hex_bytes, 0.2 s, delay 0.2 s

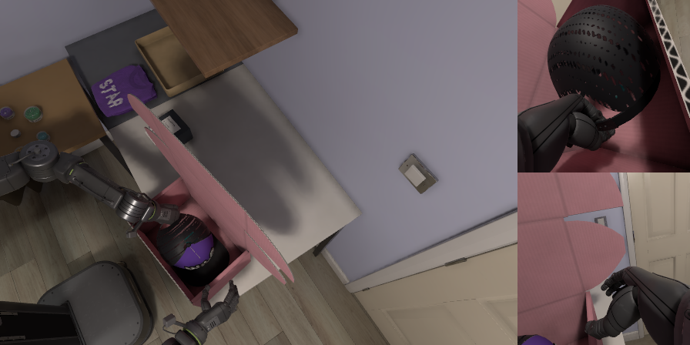R -105 953 88, -1 56 83, 98 -17 12, 52, tips 13 8 105, 17 73 106, 4 71 105, -11 72 102, -23 82 89. L -296 1091 316, -18 95 24, -97 -22 11, 0, tips 13 -38 102, 19 -36 103, 5 -36 104, -9 -36 49, -18 -34 44. Base. Camera 1169, 0 91 41, 100 0 0

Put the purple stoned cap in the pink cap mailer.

7B28207C27CB83C82682680081E8008007DC8008007D98008007D98008007CB813800800800800800800FEB7F383982D80C7EB8117FF7E8819800800800800800800800800800
